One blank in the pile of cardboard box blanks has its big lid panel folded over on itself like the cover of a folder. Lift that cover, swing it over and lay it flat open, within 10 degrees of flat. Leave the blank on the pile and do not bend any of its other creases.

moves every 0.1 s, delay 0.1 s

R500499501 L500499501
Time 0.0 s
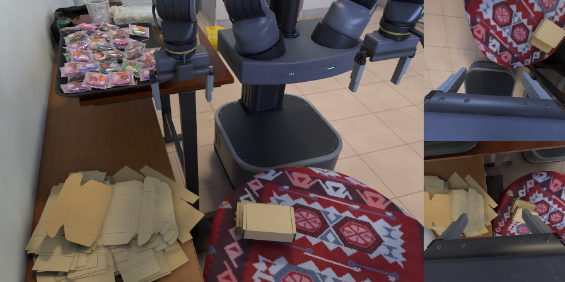C541 R484613413500600500596500528110e495508476 L599607424500600500404500472110e626510487

R501496501 L500497501
R501490501e500491500 L501490501e500491500
R501481501e500482499 L501481501e500482500
R500475501e500478500 L500476501e500478500
R500474501e500479501 L500475501e500479501
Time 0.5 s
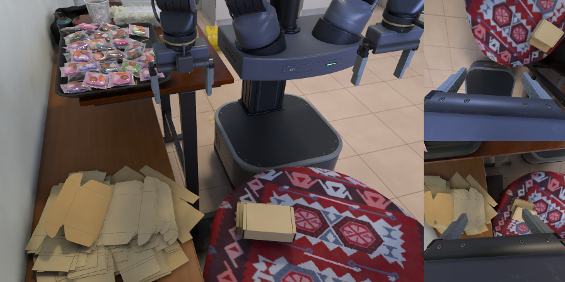C541 R484606413500600500596500528110e495502476 L599600424500600500404500472110e626503487

R500477501e500480500 L501477501e500480500
R501479501e500480499 L501479501e500480500
R501482501e500481498 L501482501e500481499
R501486501e499482496 L500486501e499482497
hold
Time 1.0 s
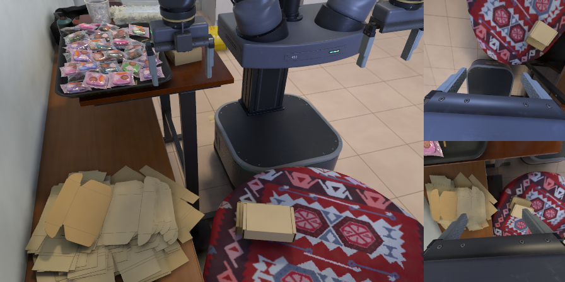C541 R484596413500600500596500528110e495493477 L599590424500600500404500472110e626495488

hold
L501500501
hold
hold
R494505497500510500482
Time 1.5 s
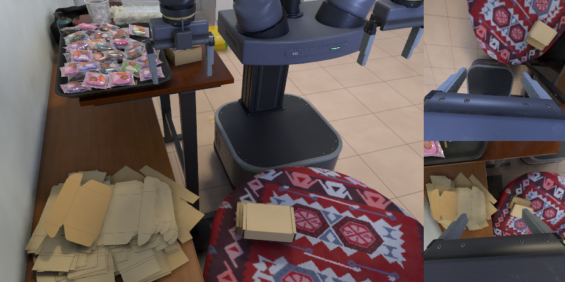C541 R484595413500600500596500528110e495491476 L599590424500600500404500472110e626492487

R486512492500522500500
R479519489500534500500
R475522487500542500500
R473524486499545501500
R472525486499545501500
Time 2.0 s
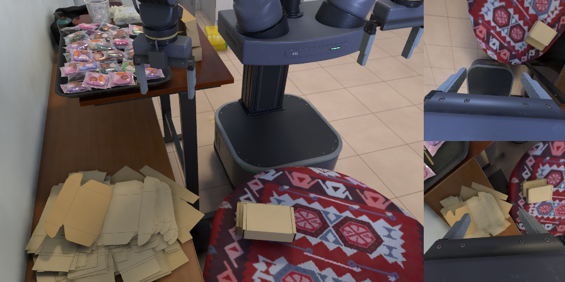C541 R473606407500600501594500466092e493497464 L599590424500600500404500472110e626492487

R471526487500546500500
R471526488500547500500
R472525490499545501500
R471525492499545501500
R470525493500546500500
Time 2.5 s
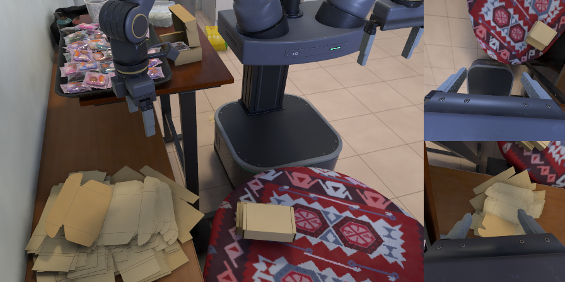C541 R457620401500600500536500407092e490510450 L599590424500600500404500472110e626492487

R470525494500546500500
R469525495499546501500
R470524497499545501500
R468525499500546500500
R468526500500546500500
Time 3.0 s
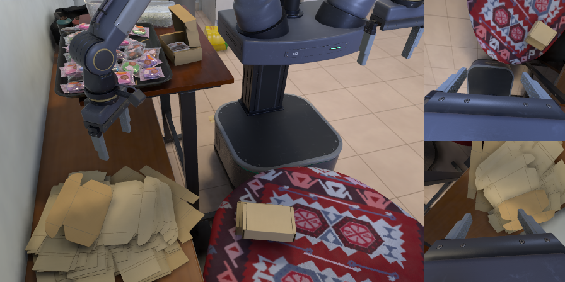C541 R442633398500600500461501408092e486523441 L599590424500600500404500472110e626492487

R467526502500546501500
R467525502499544501500
R467525503499537501500
R468525504499528501500
R473520503498515504500
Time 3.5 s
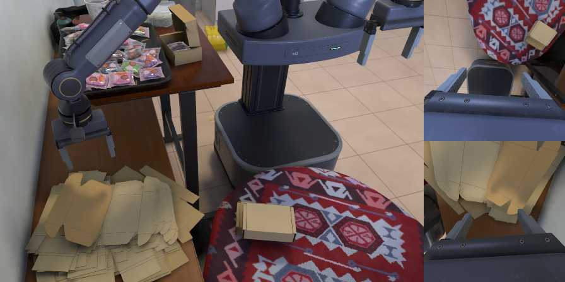C541 R422649399500600500406500465092e477548437 L599590424500600500404500472110e626492487

R478515503498505507500
R488507501
hold
hold
hold
hold
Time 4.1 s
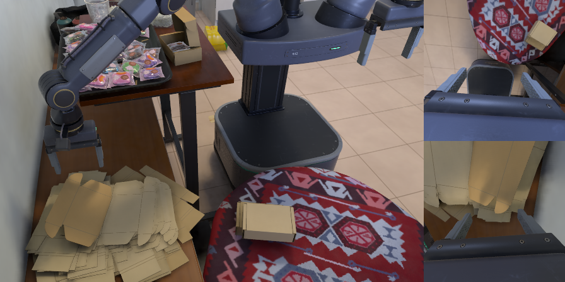C541 R416653399494600499405494470092e475553437 L599590424500600500404500472110e626492487

hold
R501497502
hold
hold
hold
R500516500
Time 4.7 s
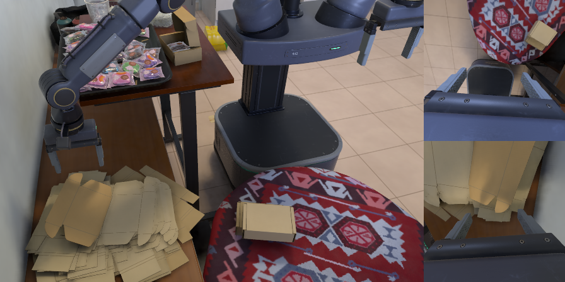C541 R416653400494600499405494470092e475552437 L599590424500600500404500472110e626492487

R500531499
R501535500
R501527499
R502521499
R503516499
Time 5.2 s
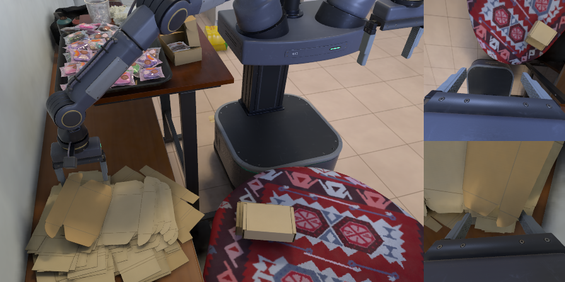C541 R416669399494600499405494470092e473566437 L599590424500600500404500472110e626492487

R502513499
R501510499499500501500
R501505499499501504500
R502499499499501509503
R502496499499500514500
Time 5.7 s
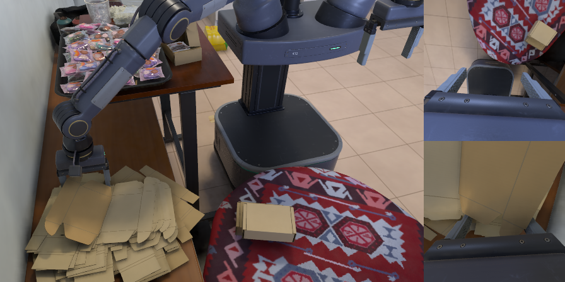C541 R417672398488599498405488470092e476568436 L599590424500600500404500472110e626492487

R503493500499500518500
R503492500498499520500
R504492500498498520506
R505491500497497520500
R506492500497496520504
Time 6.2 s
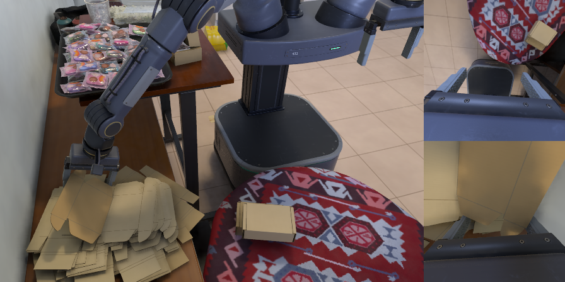C541 R418668398456590494415457469099e492559426 L599590424500600500404500472110e626492487

R506493500496494519500
R506494499496492517500
R506494499496491517500
R507494499497490516504
R508495498498489516500
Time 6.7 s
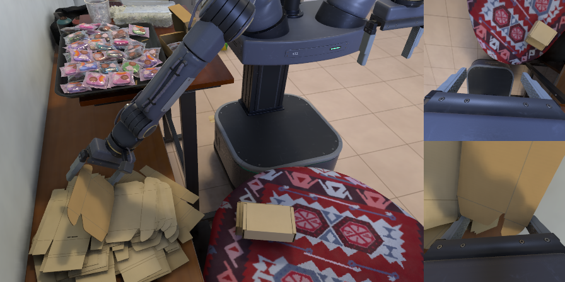C541 R421663396433571480438431462105e511563420 L599590424500600500404500472110e626492487

R509496498498488516505
R509496498499487516500
R509497499500488515500
R510498498501487515500e534540506
R510499498502487515500
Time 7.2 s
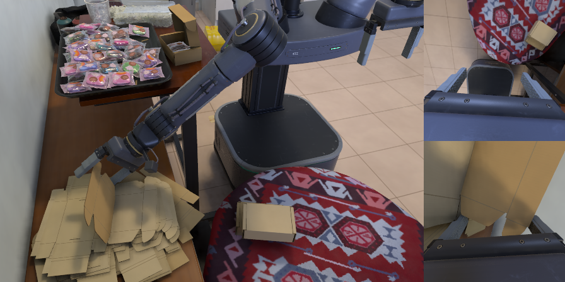C541 R425660394422549462470416454110e529579420 L599590424500600500404500472110e626492487

R510501498503487514500
R510503498504487513500
R507505499504491508500e509519507
Re502507503
hold
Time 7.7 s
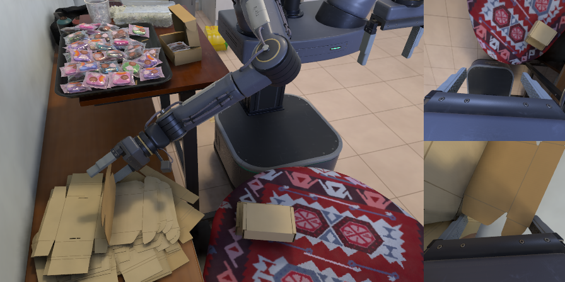C541 R428658393422536449493414450110e537590424 L599590424500600500404500472110e626492487

hold
R489489506505506498500
R478473510506514494500
R473464512504520490500
R476469513501523487500
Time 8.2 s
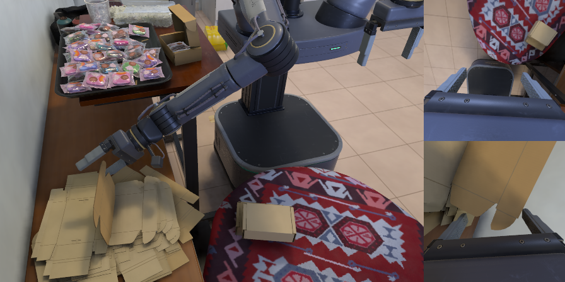C541 R421650396418545464477417449110e531575420 L599590424500600500404500472110e626492487

R477475512497525486500
R480484510495524485481
R482491508493523483500
R485496506491522483461
R488502504490521483500
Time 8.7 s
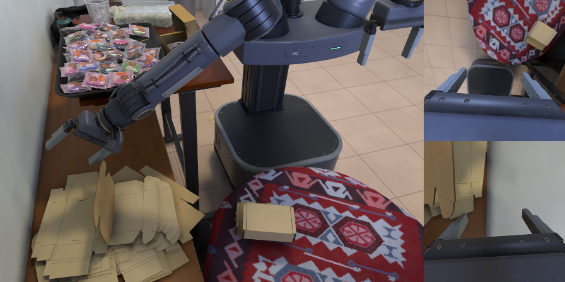C541 R411642401426566493437427476110e517558420 L599590424500600500404500472110e626492487

R490505502489520482460
R492509501488519482460
R493512499488519481460
R497514496488517481463
R499515494488517480460
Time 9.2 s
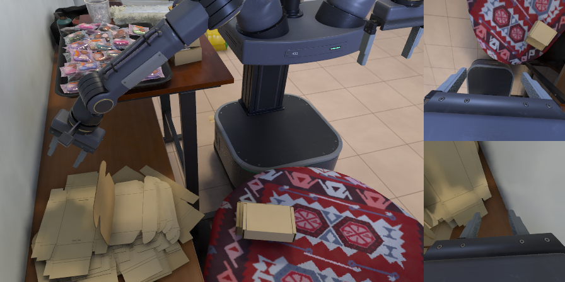C541 R407647400448586499415449512047e502556423 L599590424500600500404500472110e626492487

R502516491488516479473
R504517489487516479500
R508516487487515479500
R511516486487515479500
R513514483487515478500
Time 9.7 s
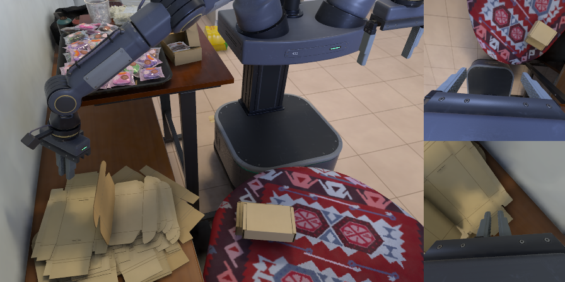C541 R409658393486598487413494549013e479563433 L599590424500600500404500472110e626492487

R515512482488513479500
R513516489493508487500
R510521496
R511521500
R512518501499499500516
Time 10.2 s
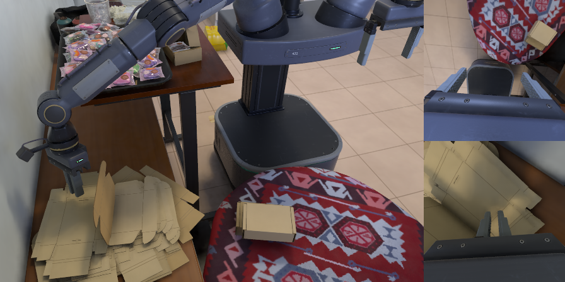C541 R416667388503597477422517560013e473574439 L599590424500600500404500472110e626492487

R511514500
R508510500499498501532
R508503499499496502500
R508499499498494502524
R509498497498493501500
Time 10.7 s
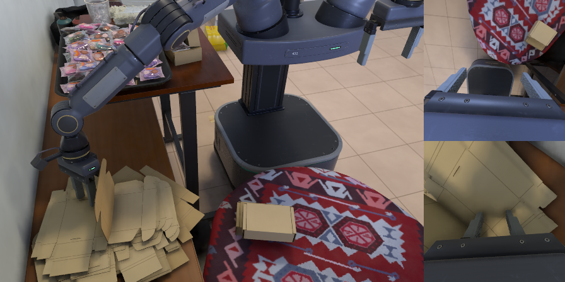C541 R421672387503597475418517554058e475573437 L599590424500600500404500472110e626492487

R508498498499493501518
R509498497499494501500
R508498499499495502518
R509498498500495502500
R508499499501495502517
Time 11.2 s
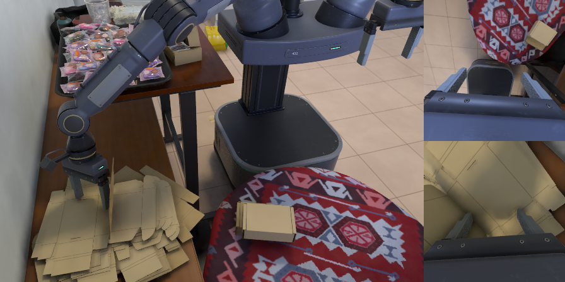C541 R424671386503597474412515545092e478569434 L599590424500600500404500472110e626492487

R509499498501496503500
R508500499502496504505
R509501498502497504500
R508503499503498504500
R506504500504498506500
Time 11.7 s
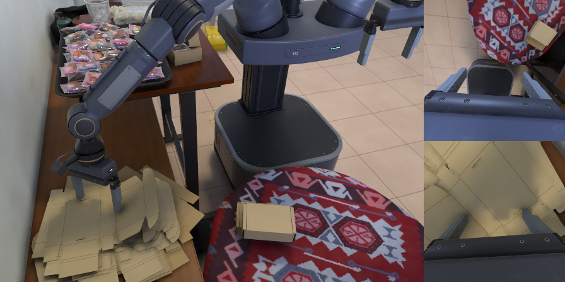C541 R428672385497598478408506540110e483567431 L599590424500600500404500472110e626492487

R502504501504498506500
R501503501502499504500
R500501501
hold
hold
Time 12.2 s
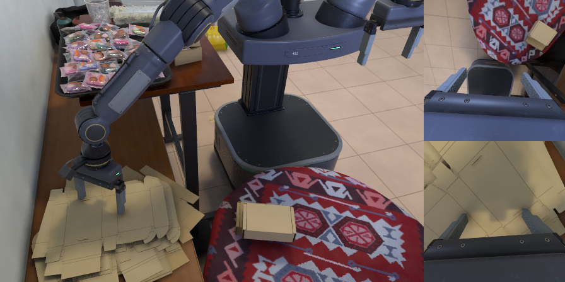C541 R429673385492598481408500538110e487567429 L599590424500600500404500472110e626492487

R500494502
R501485501
R506471500
R512461500
R520456498
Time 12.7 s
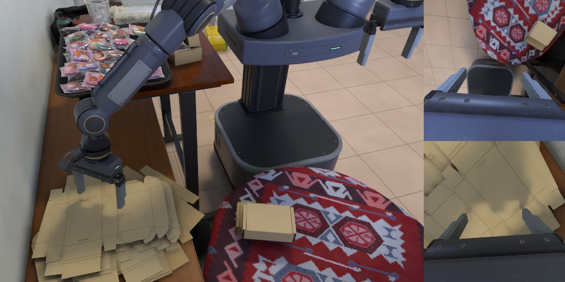C541 R432662385492598481408499538110e490556427 L599590424500600500404500472110e626492487

R525457497
R527462497
R524472498
R515485499
hold
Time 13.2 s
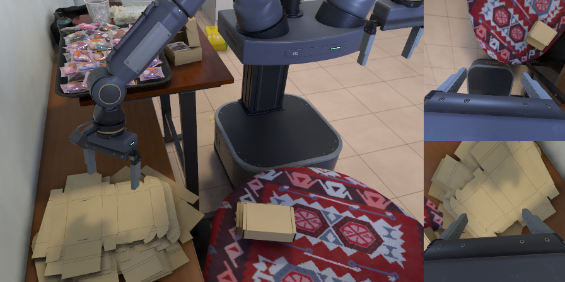C541 R443646383491598482408499538110e501539427 L599590424500600500404500472110e626492487

hold
R500499500
hold
hold
hold
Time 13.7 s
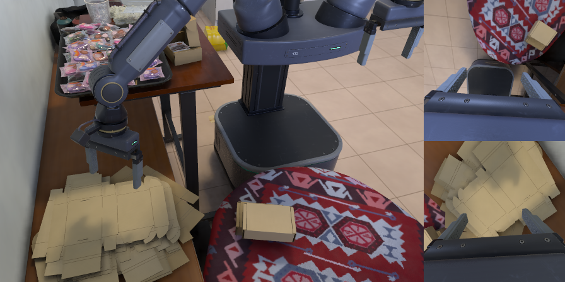C541 R443646383492598482408499538110e501540427 L599590424500600500404500472110e626492487

hold
hold
hold
hold
hold
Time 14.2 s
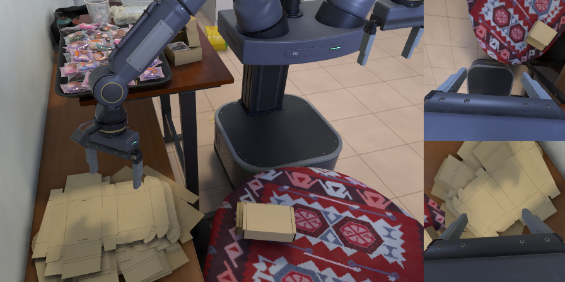C541 R443646383492598482408499538110e501540427 L599590424500600500404500472110e626492487

done
